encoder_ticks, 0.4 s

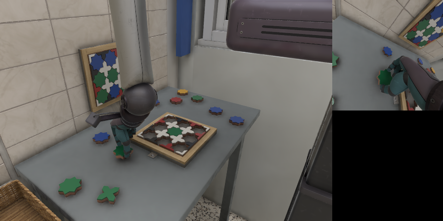R joints -32 83 9 102 57 -47 -2, 414 187 39, 0 0 -100, 93 -38 0, 27, tips 15 17 124, 15 74 125, 6 43 71, -10 40 63, -21 39 57. Torso joints 975. Base. Camera -7 540 449, 52 -71 -47, -81 -59 -1
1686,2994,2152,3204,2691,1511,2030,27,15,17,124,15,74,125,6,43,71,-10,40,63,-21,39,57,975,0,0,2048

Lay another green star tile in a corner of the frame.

1715,2976,2148,3379,2573,1416,2182,11,16,33,122,17,60,122,6,43,67,-10,40,60,-21,39,55,975,0,0,2048
